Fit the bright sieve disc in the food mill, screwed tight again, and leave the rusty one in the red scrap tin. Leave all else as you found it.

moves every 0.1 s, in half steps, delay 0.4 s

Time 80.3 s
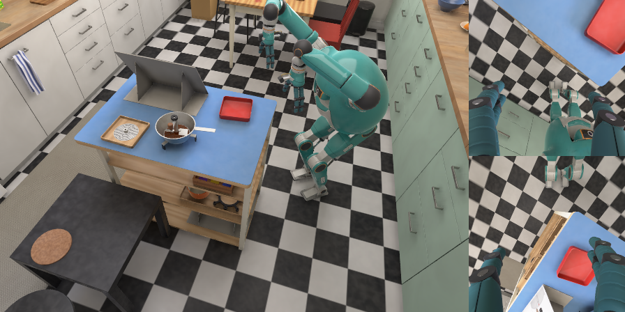C549 R545704598500600500529500404126t500425646i512574647m488574647e563667667 L568699509500600499471501596126t500575645i512426647m488426647e628666472

hold
R500494500e494506499 L500494500e495504497
R502482500e481512495 L502482500e486508492
R502468500e476508492 L502466502e482500491
R502454502500500502500e478496490 L502454500498500502500e481488495
R502442502e483486487 L502442500e482480499
R502442500e489480486 L502442502e487472505
R500450500498500500500e496476491 L502450502500500500500e495466505
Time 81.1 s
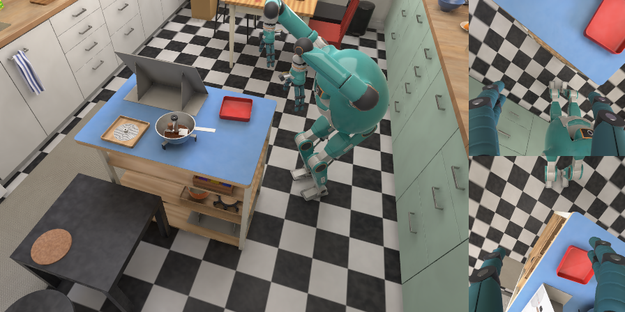C549 R546701598500600500529500404126t500425646i512574647m488574647e561668666 L568696510499600499471501596126t500575645i512426647m488426647e626667471

R502458500e499474494 L502456500e501464504
R502456502e503466495 L500456500e503458506
R502456500e507458497 L500456502e507454507
R500456500e512454498 L500456500e510454508
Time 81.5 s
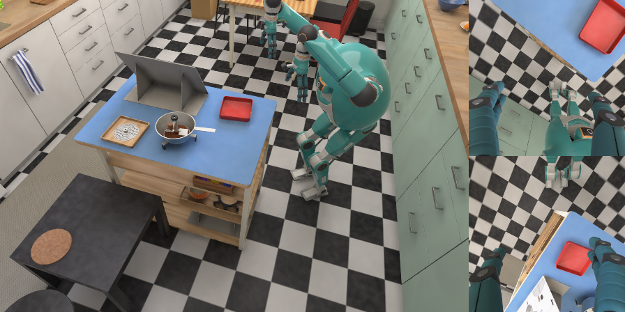C549 R546689598499600500529500404126t500425646i512574647m488574647e558665663 L569683510498600499471501596126t500575645i512426647m488426647e623663471

R500458500e514456497 L500458500e508458509
R498468500e516460497 L498466498e510460508
R494482499502500500500e516464501 L496482499e512462508
R493500497502500498500 L493500497500500498500
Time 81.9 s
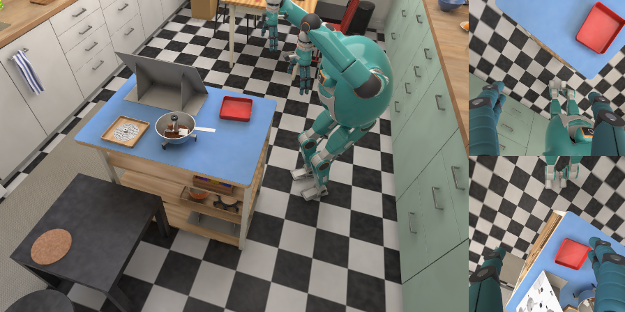C549 R547679598499600500529500404126t500425646i512574647m488574647e558658662 L569674510498600499471501596126t500575645i512426647m488426647e624654473

R493508497 L493510497
hold
L500492502500500502500
R504494501500500500500
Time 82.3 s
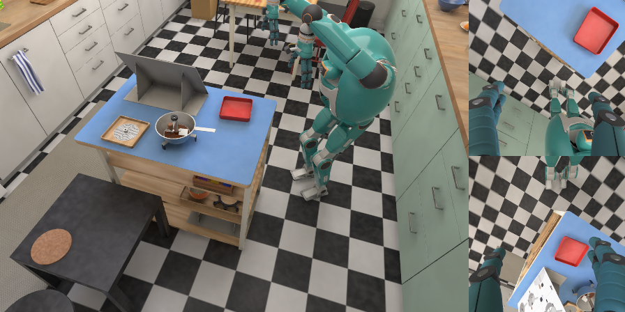C549 R546673598499600500529500404126t500425646i512574647m488574647e562649662 L569667510498600499471501596126t500575645i512426647m488426647e626644475

hold
B502502505
B505506515
B510513529
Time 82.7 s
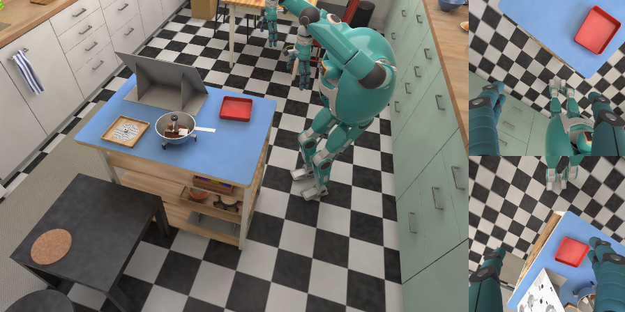C549 R545674598500600500529500404126t500425646i512574647m488574647e562649662 L568669509499600499471501596126t500575645i512426647m488426647e625645475

B515519543
L500500492 B519524554
B521528563
B523531570
